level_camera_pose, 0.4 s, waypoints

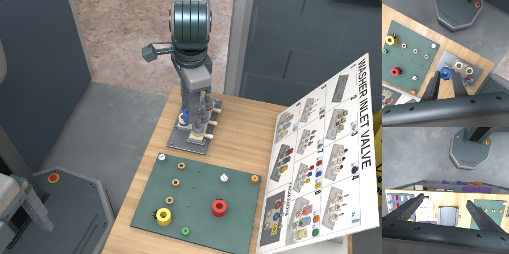R -256 538 172, 0 100 0, 36 0 93, 128. L -1 653 577, 0 100 0, -34 0 94, 31. Camera 776, 0 78 63, 100 0 0
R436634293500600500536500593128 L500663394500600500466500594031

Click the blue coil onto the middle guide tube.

L508666409500600500525500597000
